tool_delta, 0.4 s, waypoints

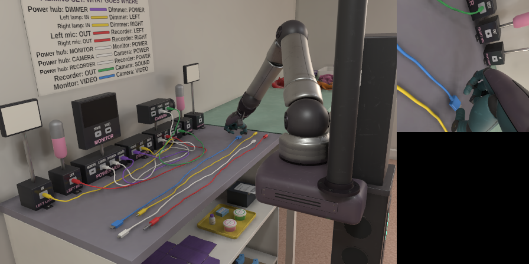R 159 497 1525, 29 86 41, -86 5 50, 16, tips 17 25 106, 17 69 108, 6 44 74, -10 41 65, -21 39 59. Base. Camera 519, -1 30 95, 100 5 0

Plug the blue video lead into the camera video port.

R508501512500501501501i500500500m500500500r500500500l500500499 B500500500
